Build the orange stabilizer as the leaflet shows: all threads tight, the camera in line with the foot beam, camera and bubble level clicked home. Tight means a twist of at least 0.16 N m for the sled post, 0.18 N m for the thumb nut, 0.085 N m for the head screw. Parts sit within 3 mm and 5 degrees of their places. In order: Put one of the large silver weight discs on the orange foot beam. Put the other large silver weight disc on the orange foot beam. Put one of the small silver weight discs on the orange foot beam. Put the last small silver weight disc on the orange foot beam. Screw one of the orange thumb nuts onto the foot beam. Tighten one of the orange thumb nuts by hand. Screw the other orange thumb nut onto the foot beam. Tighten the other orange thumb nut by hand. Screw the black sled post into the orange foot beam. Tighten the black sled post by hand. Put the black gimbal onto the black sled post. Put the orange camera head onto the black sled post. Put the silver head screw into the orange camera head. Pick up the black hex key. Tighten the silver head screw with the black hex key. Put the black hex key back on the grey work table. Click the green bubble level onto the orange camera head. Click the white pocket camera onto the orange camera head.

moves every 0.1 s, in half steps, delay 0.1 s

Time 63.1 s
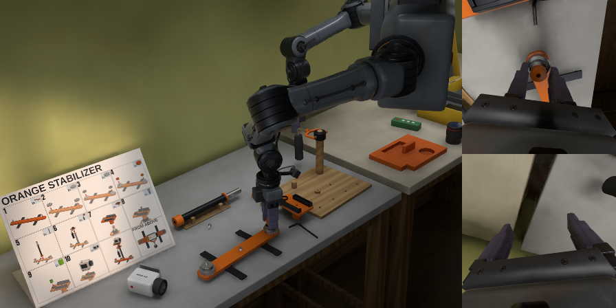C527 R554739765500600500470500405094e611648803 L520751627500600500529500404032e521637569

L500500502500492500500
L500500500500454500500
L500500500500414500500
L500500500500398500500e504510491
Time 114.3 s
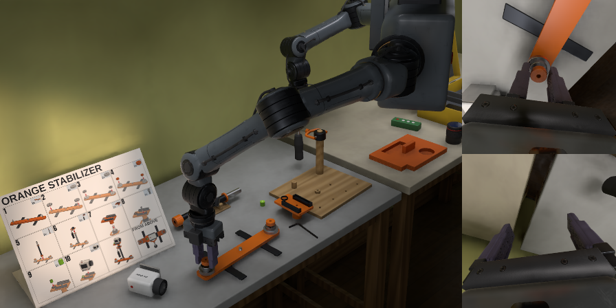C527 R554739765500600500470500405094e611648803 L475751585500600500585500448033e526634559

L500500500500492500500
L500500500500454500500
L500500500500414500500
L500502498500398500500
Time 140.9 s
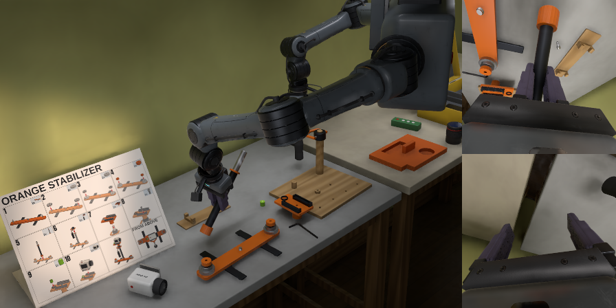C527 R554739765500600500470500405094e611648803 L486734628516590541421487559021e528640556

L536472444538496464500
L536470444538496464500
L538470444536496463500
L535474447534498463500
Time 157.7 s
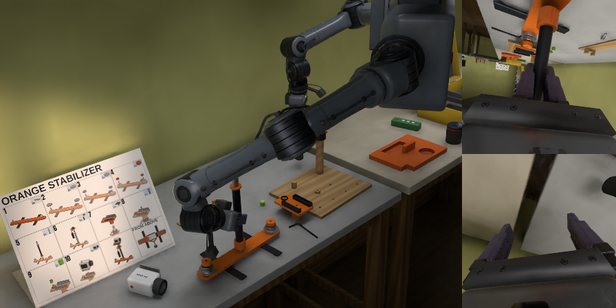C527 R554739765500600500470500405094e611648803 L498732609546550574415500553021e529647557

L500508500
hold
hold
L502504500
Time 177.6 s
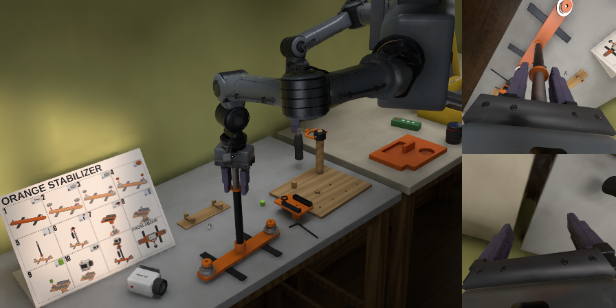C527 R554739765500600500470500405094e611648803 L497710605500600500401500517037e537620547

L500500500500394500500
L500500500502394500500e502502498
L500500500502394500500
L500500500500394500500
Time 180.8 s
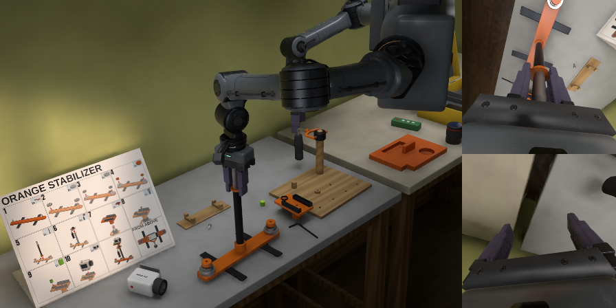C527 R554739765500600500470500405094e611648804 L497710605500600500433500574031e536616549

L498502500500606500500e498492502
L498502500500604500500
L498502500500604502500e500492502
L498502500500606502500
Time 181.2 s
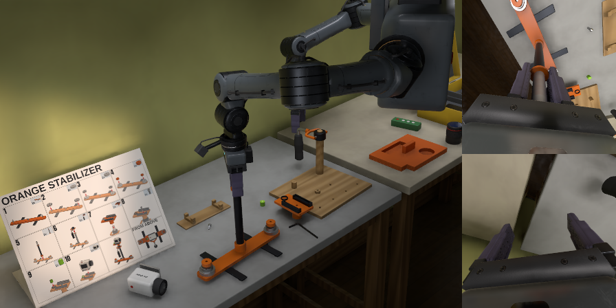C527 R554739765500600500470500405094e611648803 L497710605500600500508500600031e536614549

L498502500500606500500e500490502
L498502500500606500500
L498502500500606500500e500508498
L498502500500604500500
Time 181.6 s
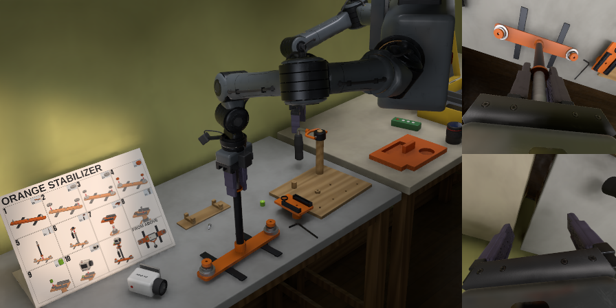C527 R554739765500600500470500405094e611648804 L497710605500600500579500562031e536614549

L500502500500604500500
L500502500500606500500
L500502500500606500500
L500502500500604500500
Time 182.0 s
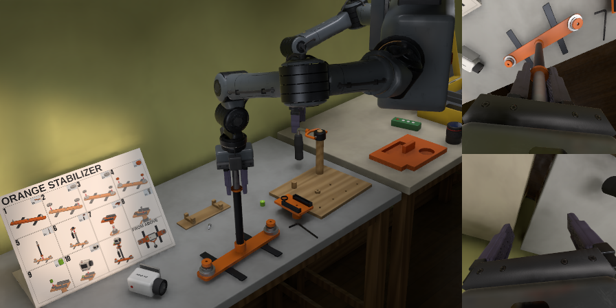C527 R554739765500600500470500405094e611648804 L497710605500600500599500485031e536614549

L500502502500604500500
L500502500500598500500
L500502500500560500500
L500500500500520500500
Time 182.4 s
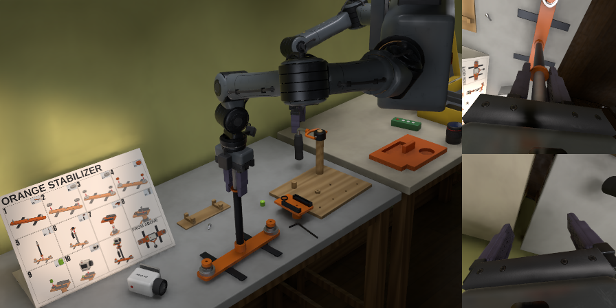C527 R554739765500600500470500405094e611648804 L497710605500600500563500423031e536613550

hold
hold
L500500500500500500510
L500500500500500500507
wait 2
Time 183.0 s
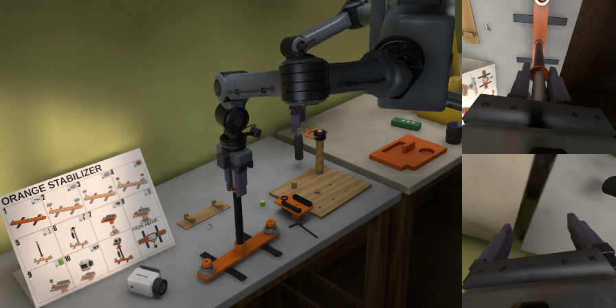C527 R554739765500600500470500405094e611648804 L497710605500600500560500420031e536613550

hold
hold
L500500500500492500500
L500500500500454500500
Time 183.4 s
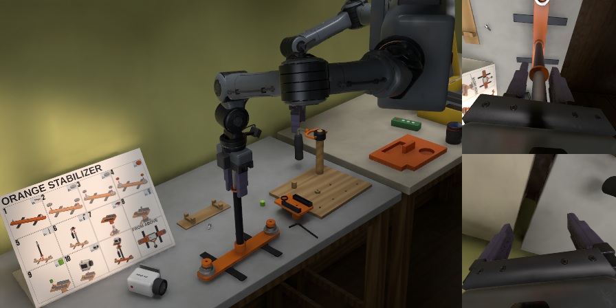C527 R554739765500600500470500405094e611648804 L497710605500600500562500422038e536613549

L500502500500414500500
L500502500500398500500
L500500500500394500500e500506498
L500500500500394500500
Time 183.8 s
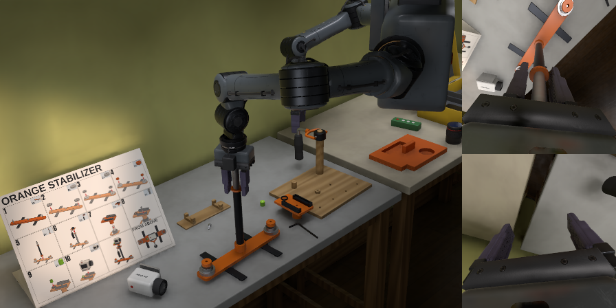C527 R554739765500600500470500405094e611648804 L497710605500600500599500484038e536615549

L498500500500394502500
L500500500500394500500e502504498
L502500502500394500500
L500498502500394500500
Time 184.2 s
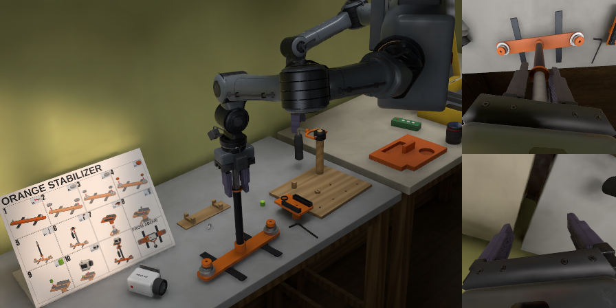C527 R554739765500600500470500405094e611648804 L497710605500600500579500561038e536617548

L500500500500394500500
L500500498500394500500e500502500
L500500500500394500500
L500500502500394500500
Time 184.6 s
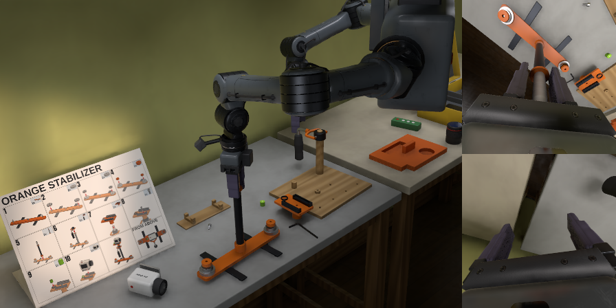C527 R554739765500600500470500405094e611648804 L497710605500600500509500600038e536618548

L500502500500394500500
L500500500500394500500e500500500
L500500500500394500500
L500500500500394500500
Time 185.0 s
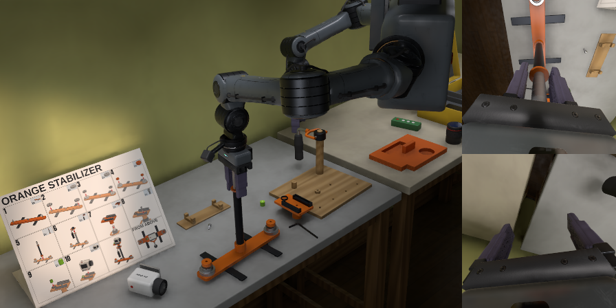C527 R554739765500600500470500405094e611648803 L497710605500600500433500574038e536619548

L500500500500394500500
L500500500500394500500
L500500500500394500500e500500500
L500500500500394500500
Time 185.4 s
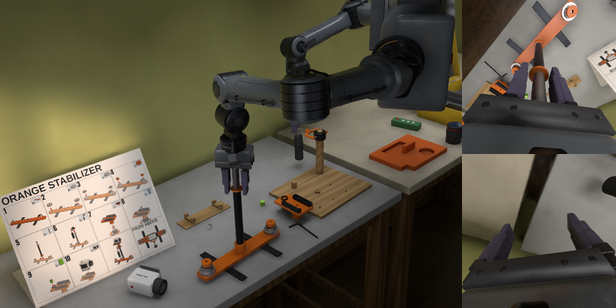C527 R554739765500600500470500405094e611648804 L497710605500600500400500501038e537621547

L500500500500394500500e500494500
L500500500500394498500e498490502
L500498500500394500500
L500500500500394500500e500502500
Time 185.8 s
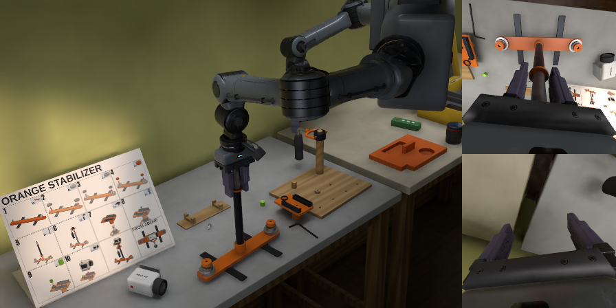C527 R554739765500600500470500405094e611648803 L497710605500600500431500428038e536620547

L500502500500394500500
L498500500500394500500
L500500500500402500500
L502500500500440500500e502500498
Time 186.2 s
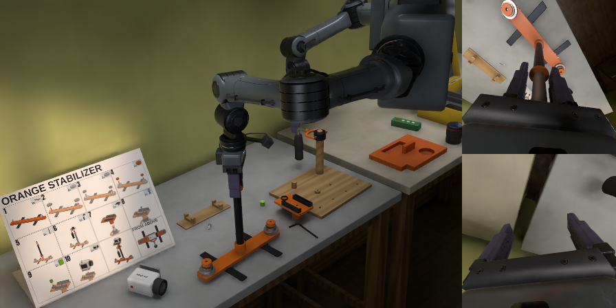C527 R554739765500600500470500405094e611648803 L497710605500600500504500400038e536622547

L500500500500480500500
hold
hold
L500500500500500500462
hold
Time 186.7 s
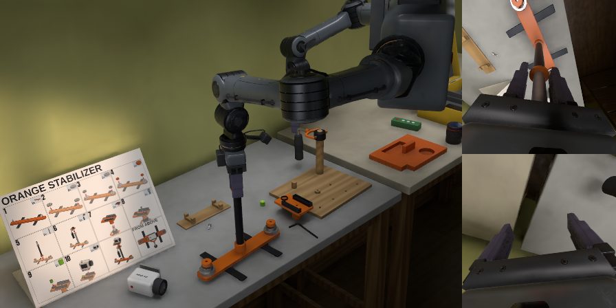C527 R554739765500600500470500405094e611648803 L497710605500600500513500401038e536621547

hold
hold
hold
hold
L500500500500508500500
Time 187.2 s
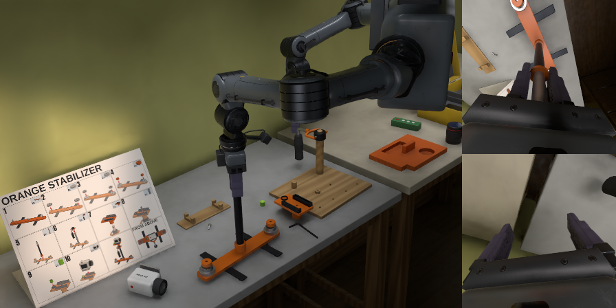C527 R554739765500600500470500405094e611648803 L497710605500600500512500401031e536621547

L500500500500546500500
L500500500500586500500
L502500500500604500500e502492500
L502500500500606500500
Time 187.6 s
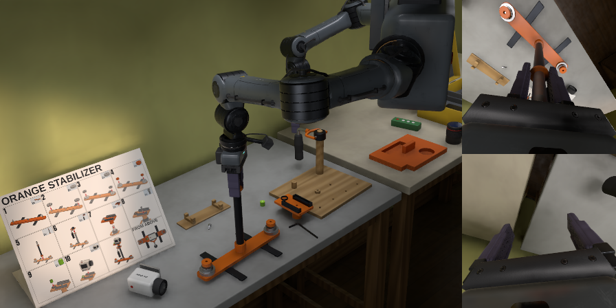C527 R554739765500600500470500405094e611648803 L497710605500600500458500409031e536621547

L500500500500606500500
L500500500500606500500e500494500
L500500500500606500500
L500500500500606500500e500490502
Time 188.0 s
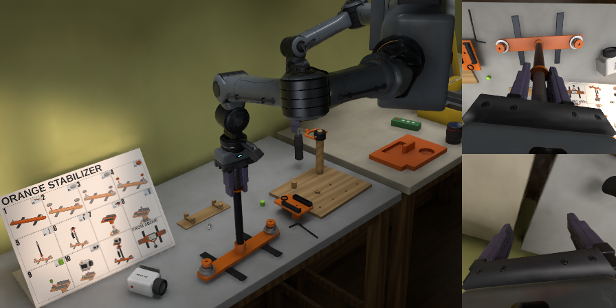C527 R554739765500600500470500405094e611648803 L497710605500600500402500478031e536620548

L500500498500606500500
L500500498500606500500
L500500498500606500500e499492504
L500500498498606500500
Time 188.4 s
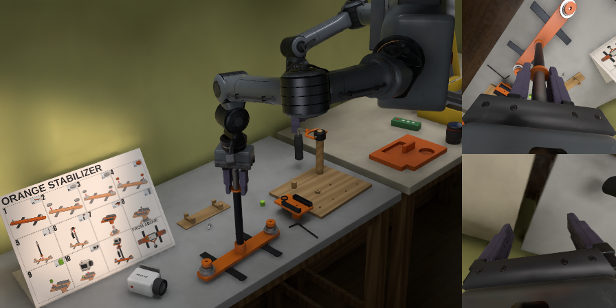C527 R554739765500600500470500405094e611648804 L497710605500600500418500557031e537618548

L500500498498606500500
L498500498500606500500
L498500498500606500500e499490504
L498500500500606500500
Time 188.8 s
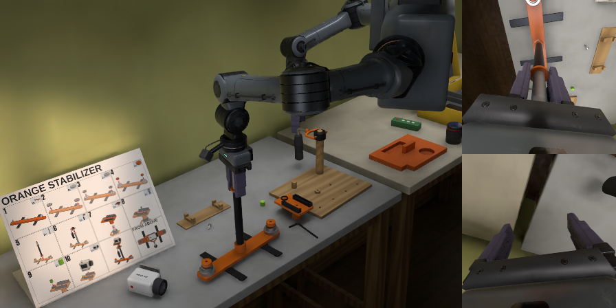C527 R554739765500600500470500405094e611648803 L497710605500600500475500597031e536617548

L498500500498608500500
L498500500500606500500e499490504
L498500500500606500500
L498500500500606502500
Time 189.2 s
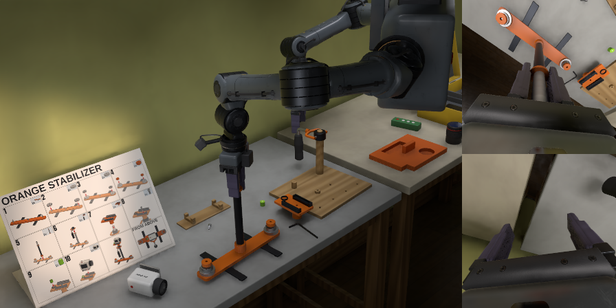C527 R554739765500600500470500405094e611648803 L497710605501600500554500584031e536615549

L498500500500606502500e500490502
L498500500500606500500
L498500500500606500500
L498500502500606500500e500508498
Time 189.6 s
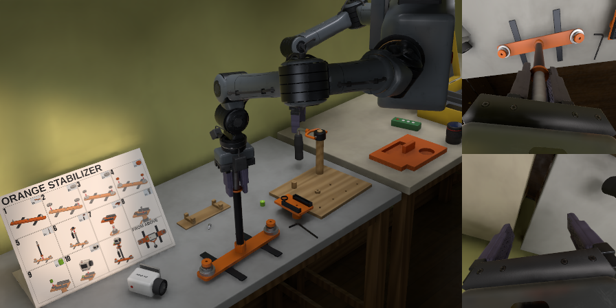C527 R554739765500600500470500405094e611648803 L497710605500600500598500517031e536613549

L498500502500606500500
L500500500500606502500
L500500502500608500500e500490502
L500500502500600500500
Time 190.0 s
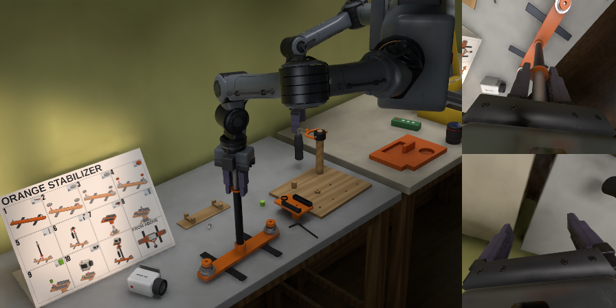C527 R554739765500600500470500405094e611648804 L497710605500600500580500439031e536614550

L500500500500560500500
L500500500500520500500
hold
hold
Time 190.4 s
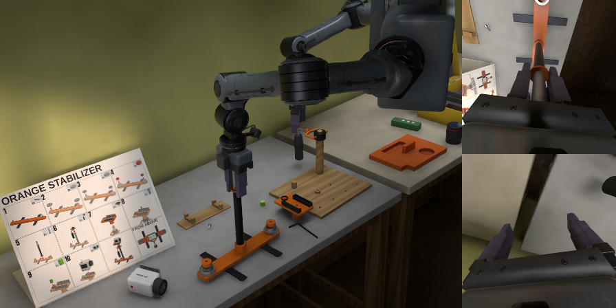C527 R554739765500600500470500405094e611648804 L497710605500600500560500420031e536613550

L500500500500500500510
L500500500500500500507
hold
hold
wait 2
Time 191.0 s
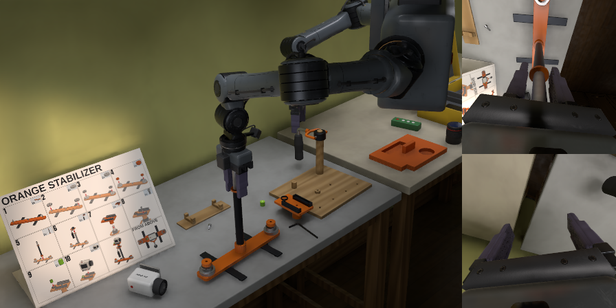C527 R554739765500600500470500405094e611648804 L497710605500600500560500420038e536613550

L500500500500492500500
L500500500500454500500
L500500500500414500500e501504496
L500500500500398500500
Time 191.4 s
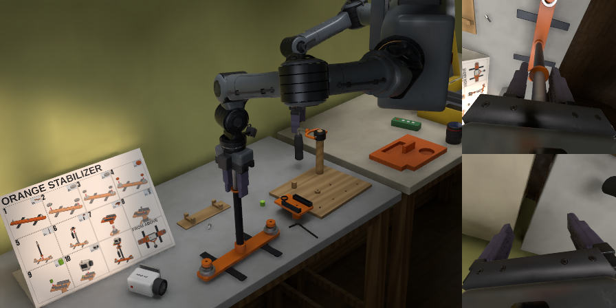C527 R554739765500600500470500405094e611648804 L497710605500600500584500446038e536614549

L500500500500394500500
L500500500500394500500e501508496
L500500500500394502500
L500500500500394502500e502504498
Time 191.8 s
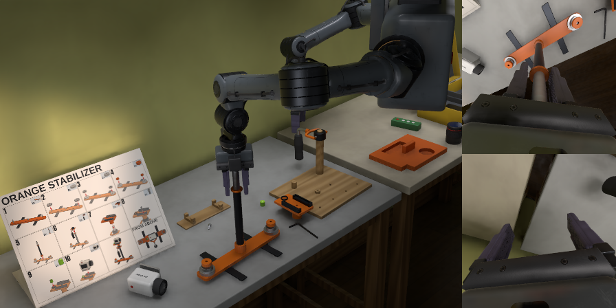C527 R554739765500600500470500405094e611648803 L497710605500600500597500524038e536616549

L500500500500394500500
L500500500500394500500
L500500500500394500500
L500500502500394500500e500500500
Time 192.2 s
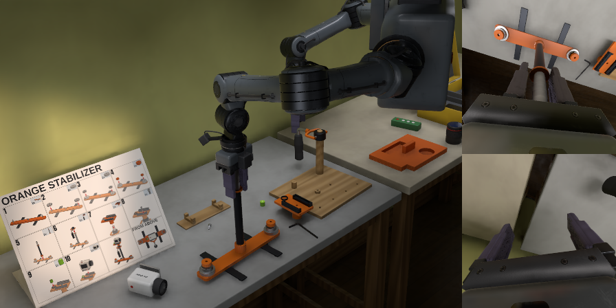C527 R554739765500600500470500405094e611648803 L497710605500600500548500588038e536618548

L500500500500394500500
L500500500500394500500
L500500500500394500500
L500500500500394500500e501504496
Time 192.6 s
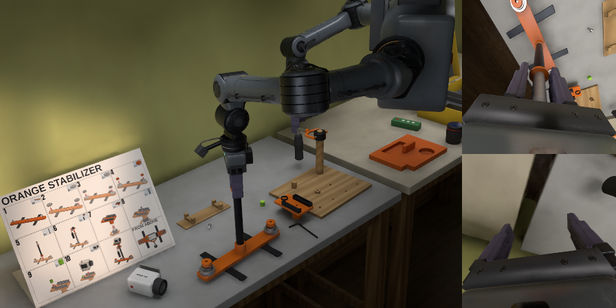C527 R554739765500600500470500405094e611648804 L497710605500600500469500595038e536619548

L500500500500394500500
L500500500500394500500
L500500500500394500500e500502500
L500500500500394500500
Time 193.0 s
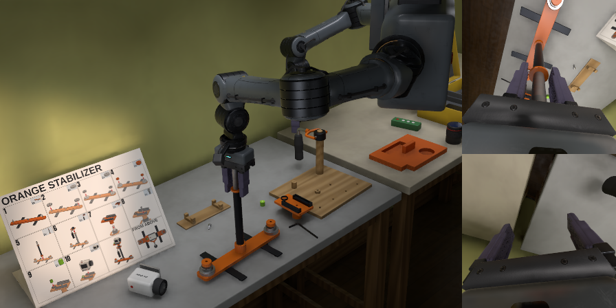C527 R554739765500600500470500405094e611648803 L497710605500600500409500541038e536620548

L500500500500394500500
L500502500500394500500
L500500500500394500500e498502502
L500500500500394500500
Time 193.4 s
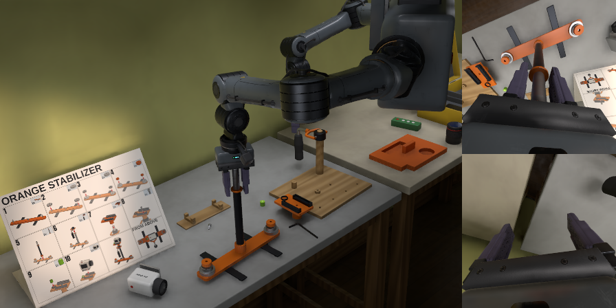C527 R554739765500600500470500405094e611648804 L497710605500600500408500461038e536621547

L500498500500394500500e502494498
L500500500500394500500e499488504
L500500502500394500500
L500500500502394500500
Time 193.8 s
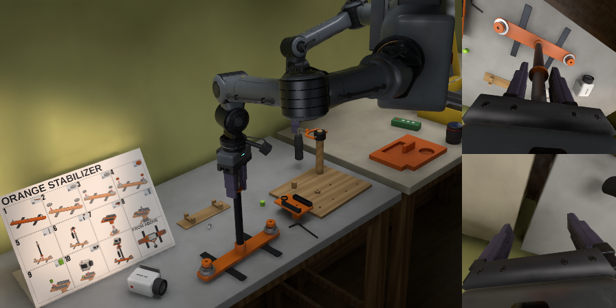C527 R554739765500600500470500405094e611648804 L497710605500600500466500406038e536620548

L500500500502402500500e502502498
L500500500500440500500
L500500500500480500500
hold
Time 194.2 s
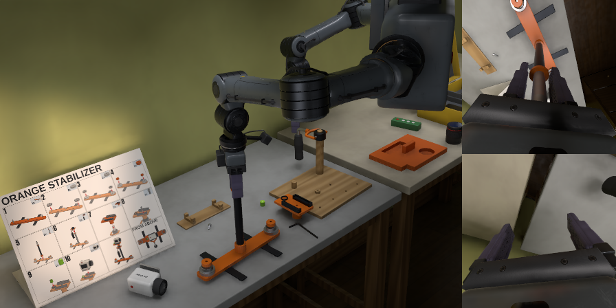C527 R554739765500600500470500405094e611648803 L497710605500600500513500401038e536621547

L500500500
L500500500500500500462
hold
L500500500
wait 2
